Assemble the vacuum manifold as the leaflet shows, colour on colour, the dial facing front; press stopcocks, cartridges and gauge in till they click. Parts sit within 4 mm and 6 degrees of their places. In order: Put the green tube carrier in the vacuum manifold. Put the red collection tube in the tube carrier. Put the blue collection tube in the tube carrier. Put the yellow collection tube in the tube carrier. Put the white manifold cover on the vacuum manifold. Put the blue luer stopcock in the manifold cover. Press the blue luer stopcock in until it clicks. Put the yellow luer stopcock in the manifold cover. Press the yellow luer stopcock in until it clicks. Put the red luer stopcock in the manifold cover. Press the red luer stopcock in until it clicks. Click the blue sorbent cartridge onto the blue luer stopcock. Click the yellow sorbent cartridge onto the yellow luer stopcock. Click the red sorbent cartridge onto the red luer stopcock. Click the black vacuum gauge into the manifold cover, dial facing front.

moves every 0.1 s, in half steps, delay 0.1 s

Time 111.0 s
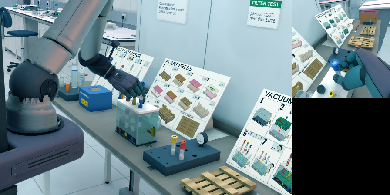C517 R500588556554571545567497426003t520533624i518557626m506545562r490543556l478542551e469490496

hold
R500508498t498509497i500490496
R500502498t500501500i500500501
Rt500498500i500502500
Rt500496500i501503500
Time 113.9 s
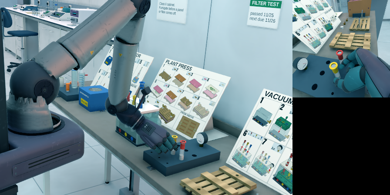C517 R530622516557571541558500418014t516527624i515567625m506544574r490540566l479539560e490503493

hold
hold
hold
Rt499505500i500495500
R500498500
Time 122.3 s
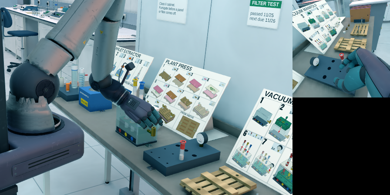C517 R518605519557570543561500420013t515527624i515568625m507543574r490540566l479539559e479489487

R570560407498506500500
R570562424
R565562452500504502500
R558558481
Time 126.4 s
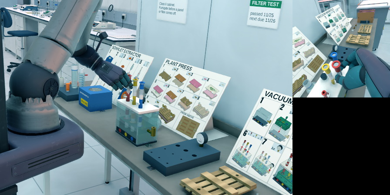C517 R485581564553571546566499425002t515535624i516559625m507546563r490542556l478542551e462488499

R513508577
R524522554
R519522528
R509514511
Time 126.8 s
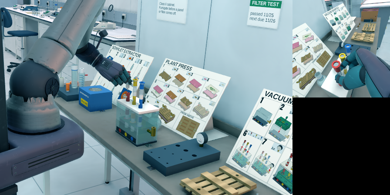C517 R487583575553571547567499426002t515535624i516559625m507546563r490542556l478542551e463494506

Rt504516494r500501500
hold
hold
R502502496
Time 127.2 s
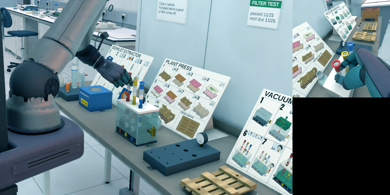C517 R488584576553571547567499426002t517535624i516559625m507546563r490543556l478542551e463495506

R499504494
R499506494
R500506496t501516495
R500506496
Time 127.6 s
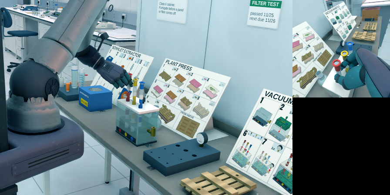C517 R488585576553571547567500426002t517535624i516559625m507546563r490543556l478542550e464495506

R500508498
R500508496500500502500
hold
R502506498
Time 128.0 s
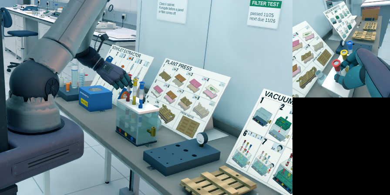C517 R487586575553571547567500426002t518535624i516559625m507546563r490543556l478542550e464496507

hold
Rt499516494
hold
hold
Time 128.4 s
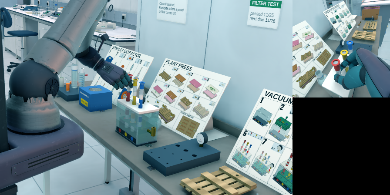C517 R488586575552571547567500426002t518535624i516559625m507546563r490543556l478542550e464496507

R500500498
R500494498500500500500
R498492498495500494500
R496492496491500489500
R496494496491500489500
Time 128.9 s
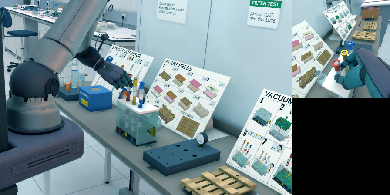C517 R488585576553571547567499426002t517535624i516559625m507546563r490543556l478542550e464496507

hold
hold
hold
R502498498
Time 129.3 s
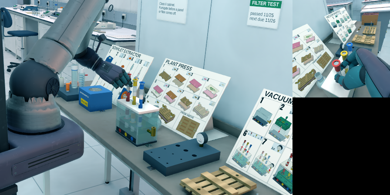C517 R487585575556570544567493426002t517535624i516559625m507546563r490543556l478542550e462497509

hold
R502500498
R502502498
R500504498
R500506498t499516495
R500508498500500504500
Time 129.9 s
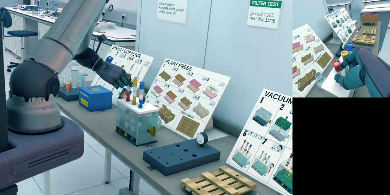C517 R487585576556570544567493426002t517535624i516559625m507546563r490543556l478542551e462497509

R502506496
R504506496499500506500
hold
hold
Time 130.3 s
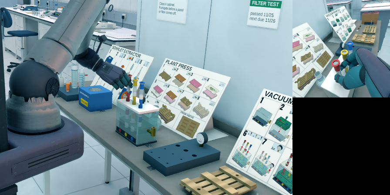C517 R487586576555571544567494426002t517535624i516559625m507546563r490543556l478542551e463497509

hold
R500504496502500496500t498517494i502483494
R500506496503500494500
R498510496503500494500
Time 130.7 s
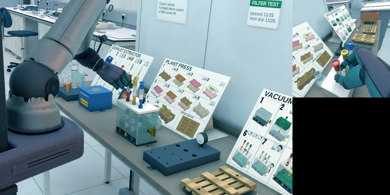C517 R488586576555571544567494426002t517535624i516559625m507546563r490543556l478542550e463497509

R498512496i503482493
R500516496
R500518496
R500520496
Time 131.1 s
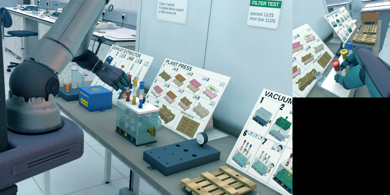C517 R487587575557569545567494426002t517535624i516559625m507545563r490543556l478542550e462498510

R500520496
R500514498
hold
hold
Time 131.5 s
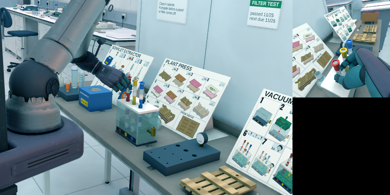C517 R487588575557568545567494426002t517535624i516559625m507545563r490543556l478542550e462499510

R500508498t497513495i502487495
R500502498t499504499i501495499
Rt500499500i500501500
Rt500497500i500503500
R502502496t500495500i500504500
